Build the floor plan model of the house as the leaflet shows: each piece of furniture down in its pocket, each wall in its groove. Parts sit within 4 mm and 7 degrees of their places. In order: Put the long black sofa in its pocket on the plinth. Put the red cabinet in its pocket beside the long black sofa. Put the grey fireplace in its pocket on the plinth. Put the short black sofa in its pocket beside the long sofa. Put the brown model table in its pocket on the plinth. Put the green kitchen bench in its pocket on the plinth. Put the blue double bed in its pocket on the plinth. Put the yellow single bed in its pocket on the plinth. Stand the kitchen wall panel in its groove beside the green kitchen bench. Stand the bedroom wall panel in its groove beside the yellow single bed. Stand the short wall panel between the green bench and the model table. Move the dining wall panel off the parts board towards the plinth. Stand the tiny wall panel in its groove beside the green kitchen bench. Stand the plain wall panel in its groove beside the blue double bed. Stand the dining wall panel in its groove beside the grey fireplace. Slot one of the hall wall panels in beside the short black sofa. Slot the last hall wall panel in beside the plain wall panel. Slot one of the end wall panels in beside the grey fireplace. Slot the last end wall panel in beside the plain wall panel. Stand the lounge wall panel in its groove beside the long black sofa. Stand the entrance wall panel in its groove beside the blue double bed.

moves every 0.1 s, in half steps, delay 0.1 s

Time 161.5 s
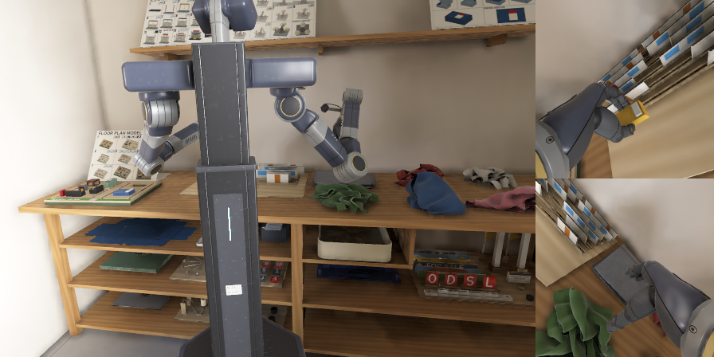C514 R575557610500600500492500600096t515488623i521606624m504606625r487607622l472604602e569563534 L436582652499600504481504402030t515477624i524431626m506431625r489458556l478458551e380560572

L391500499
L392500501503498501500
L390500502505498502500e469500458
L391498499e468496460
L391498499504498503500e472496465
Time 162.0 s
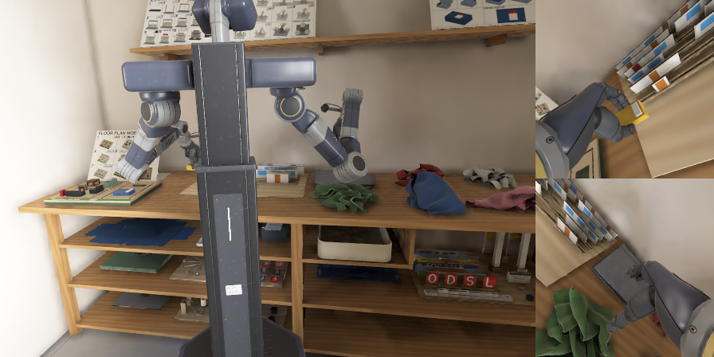C514 R575557610500600500492500600096t515488623i521606624m504606625r487607622l472604602e569563534 L406583653498600508483508402030t515477624i524431626m506431625r489458556l478458551e370562558

L392498501505498502500e477494469
L392498501505498502500e477490474
L391500499
L391500499504498503500
L392498501505498502500
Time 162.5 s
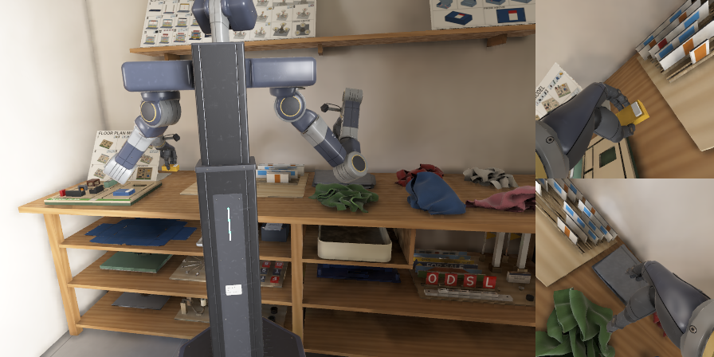C514 R575557610500600500492500600096t515488623i521606624m504606625r487607622l472604602e569563534 L375583654497599512484511402030t515477624i524431626m506431625r489458556l478458551e363560550

L392498501505498502500
L394498500e477476499
L398504500503500501500e477474503
L407508500505498502500e485478506
L436512500
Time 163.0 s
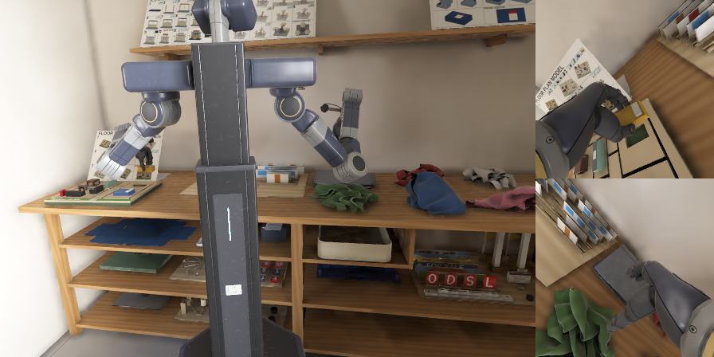C514 R575557610500600500492500600096t515488623i521606624m504606625r487607622l472604602e570563534 L342583655495599516485515402030t515477624i524431626m506431625r489458556l478458551e356554549

L465514498
L487510498503500501500
hold
hold
hold
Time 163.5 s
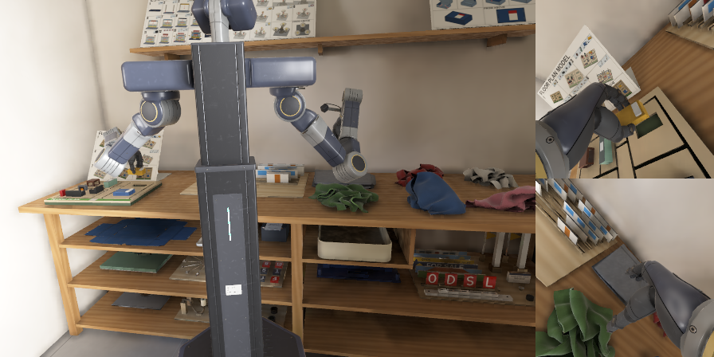C514 R575557610500600500492500600096t515488623i521606624m504606625r487607622l472604602e569563534 L335586655495598518486517403030t515477624i524431626m506431625r489458556l478458551e356554549

hold
hold
hold
L504498498
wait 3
L496512502495500498500
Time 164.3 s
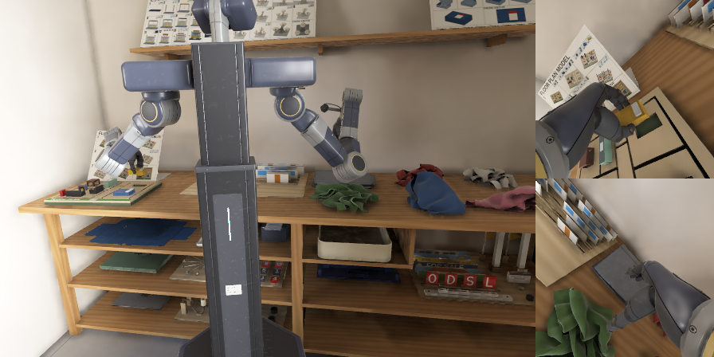C514 R575557610500600500492500600096t515488623i521606624m504606625r487607622l472604602e569563534 L336586655495598518486517403030t515477624i524431626m506431625r489458556l478458551e357554549

L495528503491500496500
L496540502494500497500
L499546498
L501544497
L501534497
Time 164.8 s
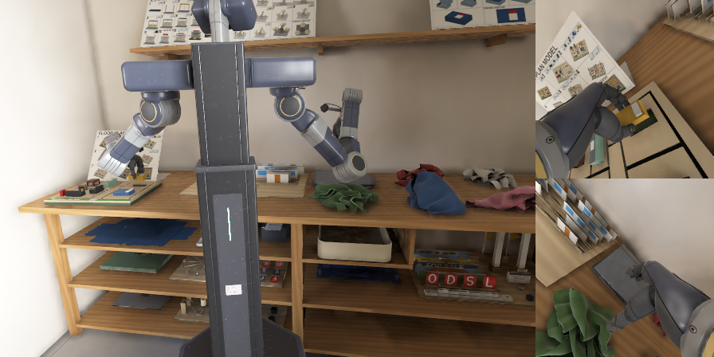C514 R575557610500600500492500600096t515488623i521606624m504606625r487607622l472604602e569563534 L335595655497599513486513402030t515477624i524431626m506431625r489458556l478458551e358554552

L501522497
L502512499
L501506497
L503502496
L504498491
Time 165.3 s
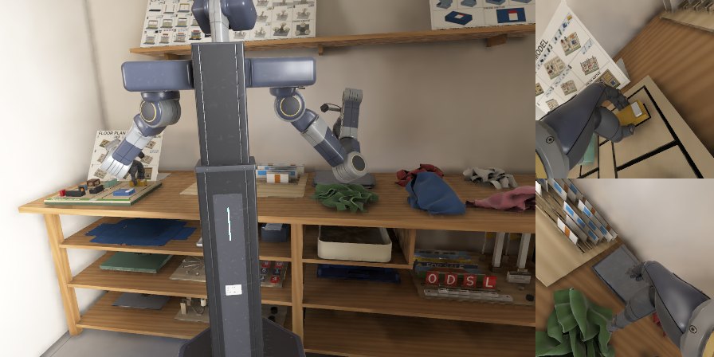C514 R575557610500600500492500600096t515488623i521606624m504606625r487607622l472604602e569563534 L335601655497599513486513402030t515477624i524431626m506431625r489458556l478458551e360556552

L508498489498500501500
L506502494489500497500
L501508502480500492500
L498510505476502493500t503480495i498512497m500512496r500499500
L498510505478502493500
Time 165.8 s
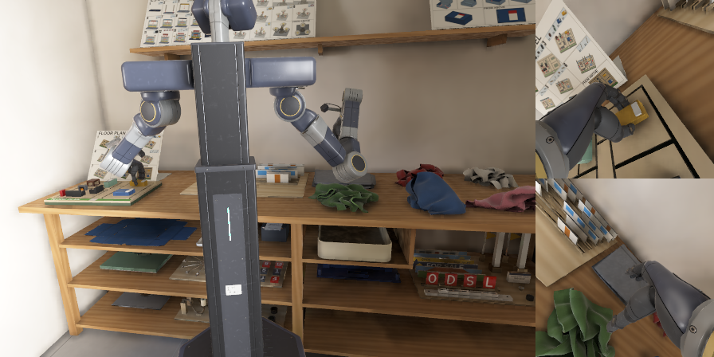C514 R575557610500600500492500600096t515488623i521606624m504606625r487607622l472604602e569563534 L336602655499600506486506401030t514476624i524430626m506430625r489458556l478458551e359554554

L498508505486500496500
L499506503
hold
L499502498
hold
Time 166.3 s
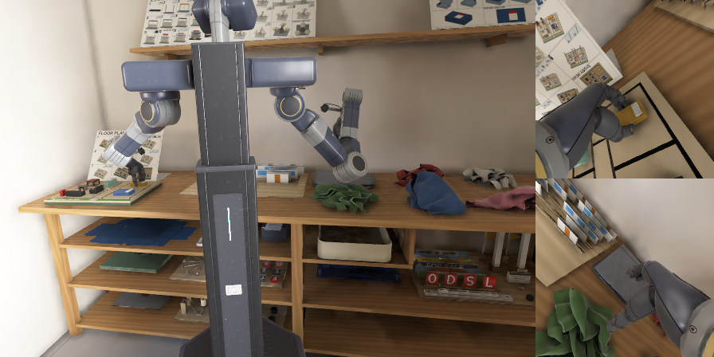C514 R575557609500600500492500600096t515488623i521606624m504606625r487607622l472604602e569563534 L336603656502600496486496401030t515477624i523431625m506432625r490457556l478458551e359548562

hold
Lt501489498i500505499m500505499
Lt500499500i500499500m500500501
Lt500501500i500498500m500498500
Lt500502500i500497500m500497500
Lt500503500i500496500m500495500
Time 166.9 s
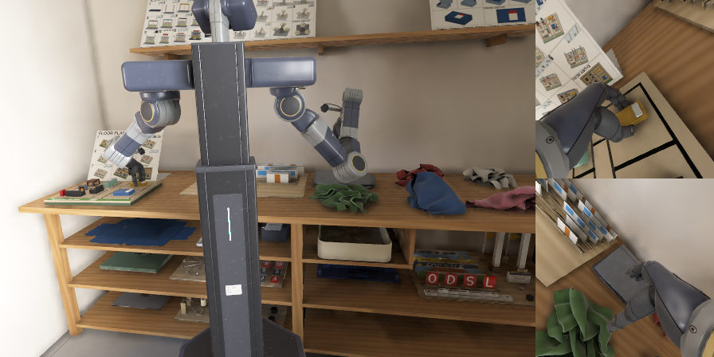C514 R575557610500600500492500600096t515488623i521606624m504606625r487607622l472604602e569563534 L336603656502600496486496401033t515479625i523430625m506431625r490457556l478458551e359548562

Li500495500
L499502498t500503499i500495500m500496500
Lt500501499i500495500m500496500
hold
hold
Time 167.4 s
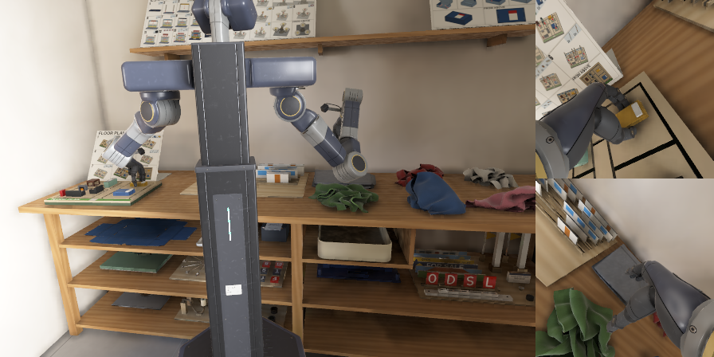C514 R575557609500600500492500600096t515488623i521606624m504606625r487607622l472604602e569563534 L336604656502600496486496401041t515483624i523426625m506426624r490457556l478458551e359548562

L499494498i500497501m500498501
L499482498
L499456498t500492500i500508500m500507500r500503510l501503509e486486494
L501430497500498500500t500488501i500513500m500512500e479478491
L514424506502490499500i500513500m500512500
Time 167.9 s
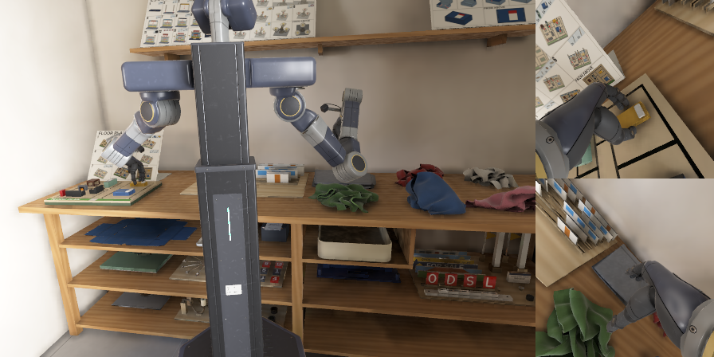C514 R575557610500600500492500600096t515488623i521606624m504606625r487607622l472604602e570563534 L335597656502600496486496401036t515479624i523427626m506428625r490459561l478460555e356546561

L535432524503478501500t500491500i500506500m500505500
L557452540503472501500t500496500i500504500m500504500
L574472554503474501500t500497499i500503499m500502499
L579490560501478502500t500492497i500506498m500505498r500499498l500500498
L579498560501478502500t500499500i500501500m500501500r501500500l501500500
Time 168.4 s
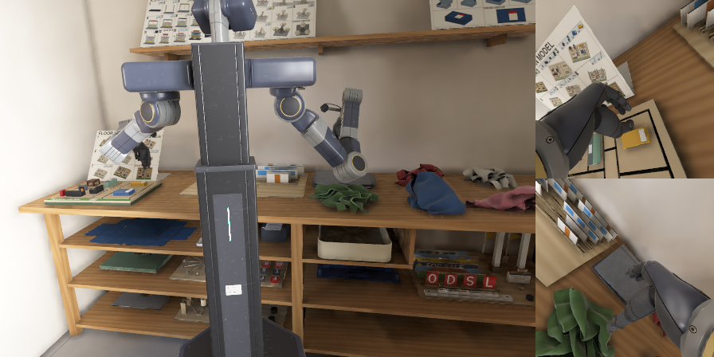C514 R575557610500600500492500600096t515488623i521606624m504606625r487607622l472604602e570563534 L347584664502600498505498400015t515468624i523438626m506438625r490460566l479461560e357545564

L575504556503476501500e530490548
L569508549504476503500r500500501l500500501
L550512535504478503500
L525512516503484501500
L506510503502490499500
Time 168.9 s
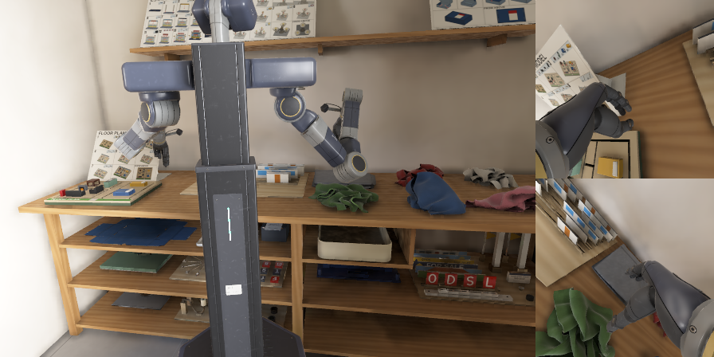C514 R575557610500600500492500600096t515488623i521606624m504606625r487607622l472604602e570563534 L366586679500600500526500404013t515468624i523439626m506439625r490460566l479461560e365543576

L502504499
hold
hold
B500499499
B498494492
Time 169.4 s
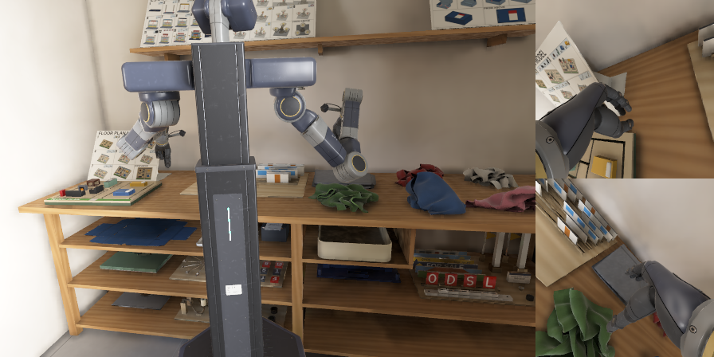C514 R575557610500600500492500600096t515488623i521606624m504606625r487607622l472604602e570563534 L367587680500600500530500405014t515468624i523439626m506439625r490460566l478461560e366543576

B493485480
B488475465
B483466452
B479459442
B477453435
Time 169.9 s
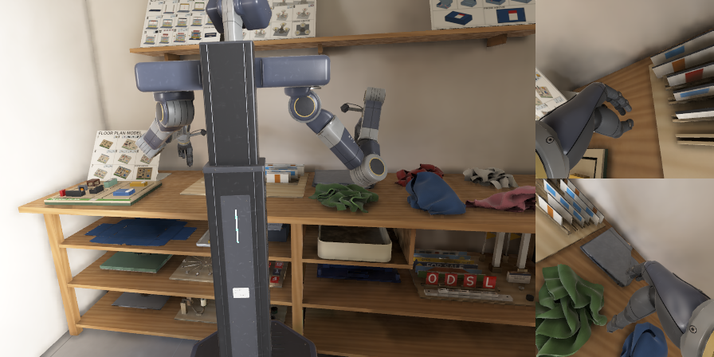C514 R604557586500600500507500600096t515488623i521606624m504606625r487607622l472604602e587563512 L409587686501600500516500401014t515468624i523439626m506439625r490460566l478461560e392544584

B475451431
B475451430
B476453432
B478456438
B481462447
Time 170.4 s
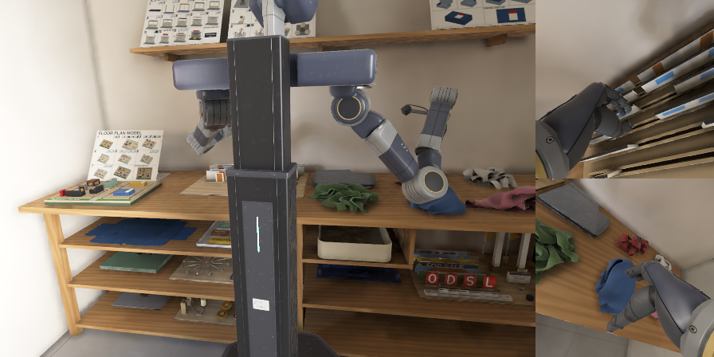C514 R645557534500600500533500595096t515488623i521606624m504606625r487607622l472604602e610563468 L483587682500600500490500401014t515468624i523439626m506439625r490460566l478461560e440543588

L494500501500500500500 B485470458
B490479471
L492504502 B495489485
hold
hold
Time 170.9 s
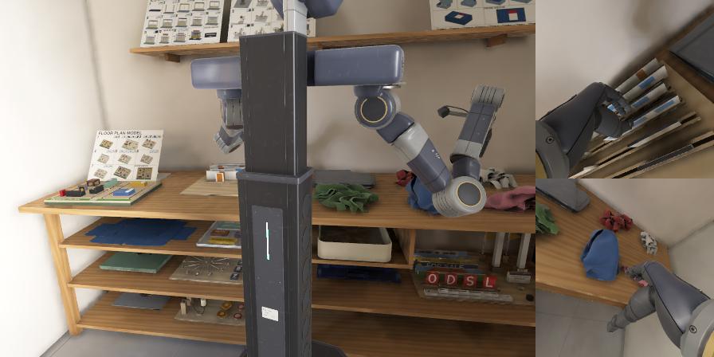C514 R657557513500600500542500591096t515488623i521606624m504606625r487607622l472604602e615563450 L509587675500600500480500402014t515468624i523439626m506439625r490460566l478461560e458543586

hold
hold
hold
hold
hold
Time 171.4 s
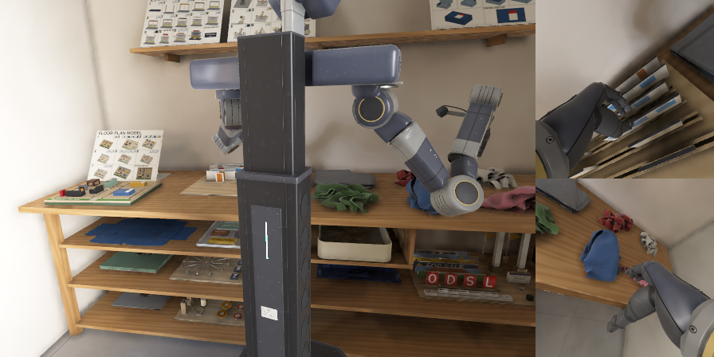C514 R656557513500600500541500591096t515488623i521606624m504606625r487607622l472604602e615563450 L508587676500600500480500402014t515468624i523439626m506439625r490460566l478461560e458543586

hold
hold
L499502498
L498520496
L496540497500502500500
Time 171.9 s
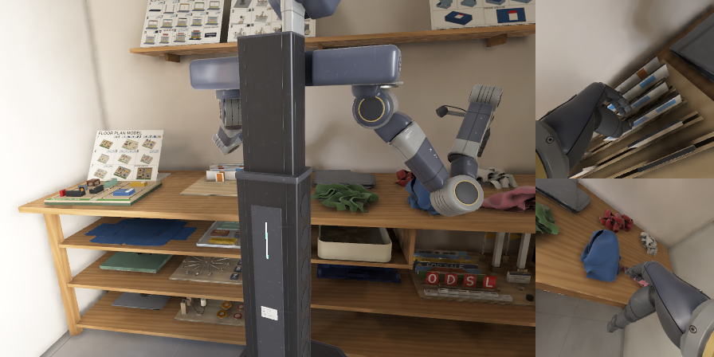C514 R656557513500600500541500591096t515488623i521606624m504606625r487607622l472604602e615563450 L508588676500600500480500402014t515468624i523439626m506439625r490460566l478461560e458544586

L497542499
L499536498
L499526498
L499518498
L499510498
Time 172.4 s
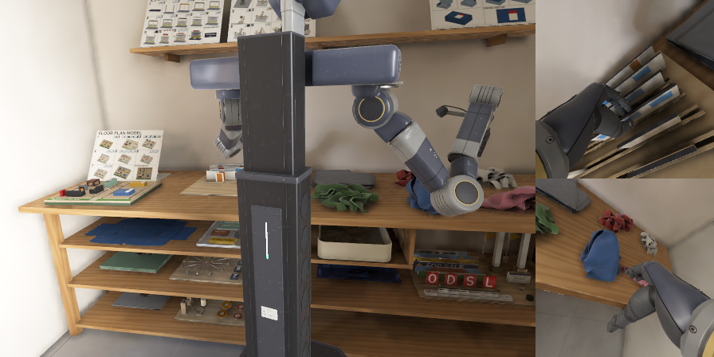C514 R656557514500600500541500591096t515488623i521606624m504606625r487607622l472604602e615563450 L508598676500600500479500402014t515468624i523439626m506439625r490460566l478461560e459547584

hold
hold
Lt500495500i500505500m500504500
Lt500494500i500506500m500505500
Li500506500m500505500
